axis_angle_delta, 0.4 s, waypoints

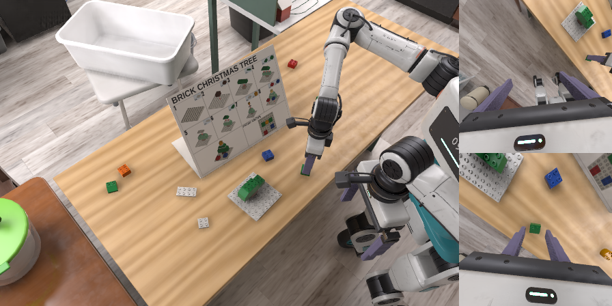R 401 -191 51, 0 0 -100, -38 -92 0, 54. L 420 132 289, 0 0 -100, 0 -100 0, 128. Base. Camera 738 399 1001, -7 -57 -82, -99 13 0

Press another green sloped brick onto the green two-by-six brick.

right position: 0.0 0.2 -1.8; rotation: -0.03 -0.04 -1.00 0.2
left position: 0.0 0.0 0.0
